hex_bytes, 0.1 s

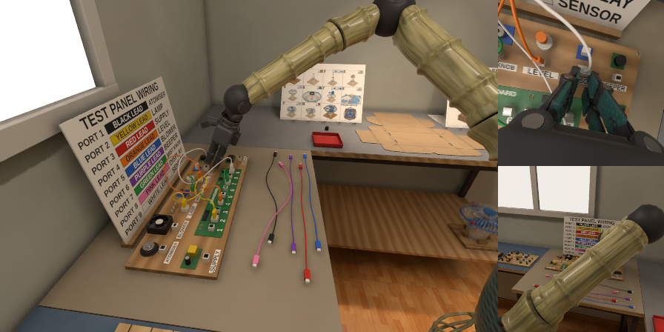R -118 418 743, -38 92 11, 21 -3 98, 15. Camera 462, 0 51 86, 100 0 0

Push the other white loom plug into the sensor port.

7E47F881180E80C7F1FFE
